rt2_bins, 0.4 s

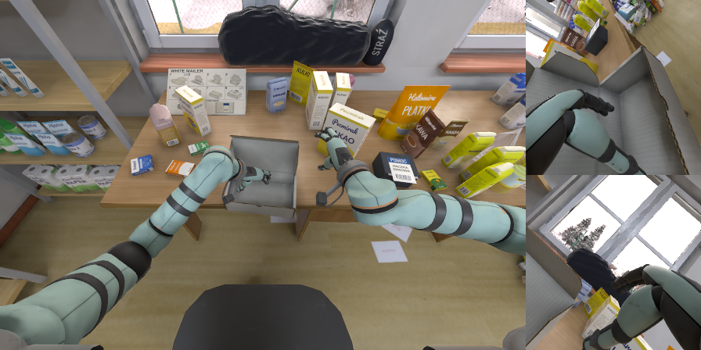R 475 -152 1021, 65 17 -74, 74 7 67, 73, tips 12 -3 105, 18 83 106, 3 82 105. L 478 30 854, 18 8 -98, -37 93 1, 81, tips 12 12 102, 17 -87 105, 4 -91 105. Base. Head 0 48. Camera 117 -2 1397, 60 0 -80, 0 -100 0

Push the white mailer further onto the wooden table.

0 144 91 112 107 179 148 18 128 128 128 128 128 128 128 128 128 95 123 131 153 136 75 1 128 128 128 128 128 128 128 128 128 128 128 128 128 128
